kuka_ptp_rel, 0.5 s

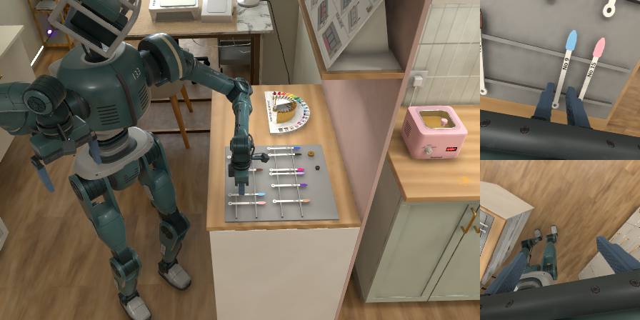R joints -15 132 41 99 -46 100 -146, 375 -300 506, 0 0 -100, 0 -100 0, 110. L joints 33 48 -54 108 53 -91 93, 391 234 47, 0 1 -100, 70 -71 0, 20. Torso joints 489. Base. Camera 1137 -554 1191, -51 53 -68, 73 68 -1

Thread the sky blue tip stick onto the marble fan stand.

L: PTP_REL {A1 -1.20, A2 -0.79, A3 -0.63, A4 -2.36, A5 -1.04, A6 2.24, A7 -1.06}
